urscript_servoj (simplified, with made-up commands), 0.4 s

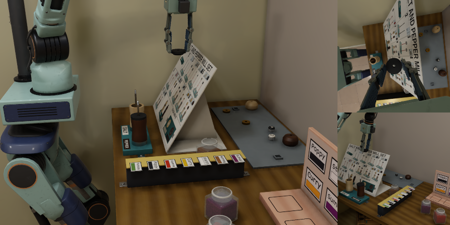R joints 66 31 85 103 -21 73 -74, 453 28 326, -2 19 -98, 99 12 1, 51. Torso joints 375. Base. Camera 235 -1287 599, 13 92 -36, 99 -14 -1
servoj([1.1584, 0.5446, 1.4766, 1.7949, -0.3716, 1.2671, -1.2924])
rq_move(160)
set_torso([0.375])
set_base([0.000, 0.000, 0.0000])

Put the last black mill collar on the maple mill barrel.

servoj([1.4977, 0.5433, 1.7901, 2.1260, -0.3640, 1.1649, -1.3885])
rq_move(171)
